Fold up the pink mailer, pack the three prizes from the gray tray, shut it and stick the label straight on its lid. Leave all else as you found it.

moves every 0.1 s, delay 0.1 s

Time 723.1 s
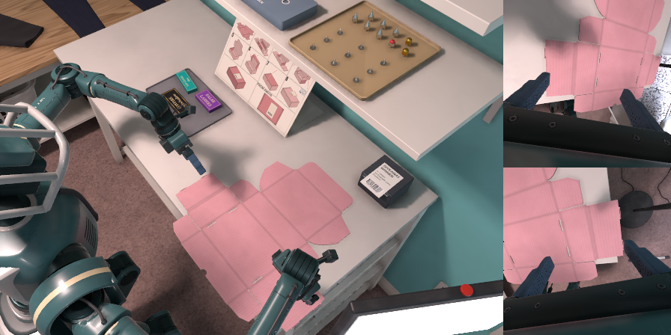C556 R528761341503597524563517425110e483720267 L461760426543586473547453425110e370722474

hold
L500500499500500501500
hold
hold
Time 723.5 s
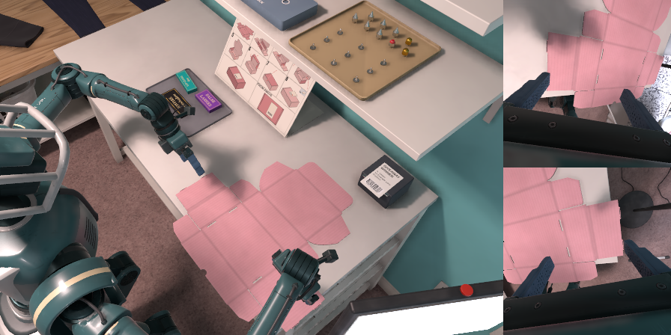C556 R528761341503597524563517425110e483720267 L460761426541587473549454426110e370722474

R508508506500499500479 L508508506500500500479
R516516512500499500460 L516517512500500500460
R520520516500500500462 L519521515500500500463
R520519515500500500460e511501519 L519520515500500499460
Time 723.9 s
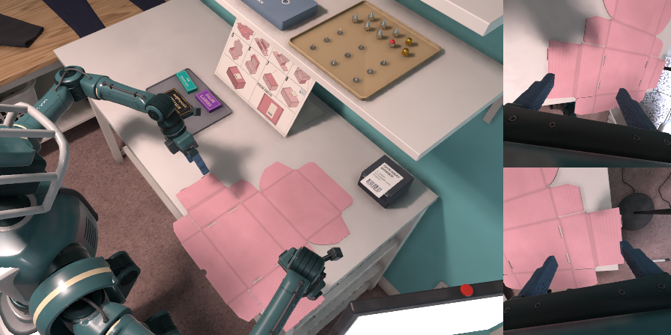C556 R534767345502597524564518425089e487722272 L466766430541587473549454426088e373725473

R519518514500500499460e511502521 L519519514500500499461
R519518515500500499460e510505521 L519519514500500500460
R519520515500500499460 L519520513500500500460
R519519514500500499460 L518520514501500500460
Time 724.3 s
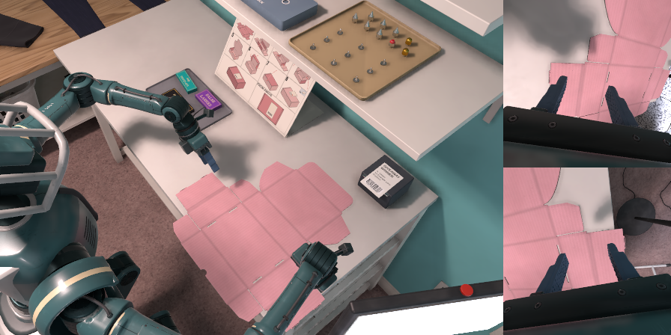C556 R542775352502597524564517425053e491724282 L474775436541587472549453426052e378729470

R518520513500500500460 L517520513501500499460
R516522512500500500460 L515522511500500499460
R511527508500500499465 L511527508500500500466
R506529505 L507529505
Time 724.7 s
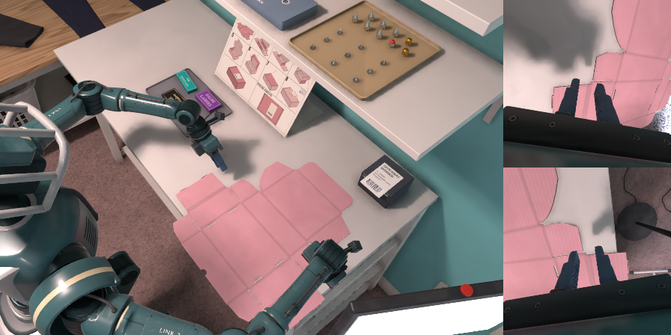C556 R549785357502597524564517425017e494728291 L480785441541587473548454426016e383735467

R503523502 L503524502
R501515501 L500516501
R500509499 L499510500
R500506500 L500506500
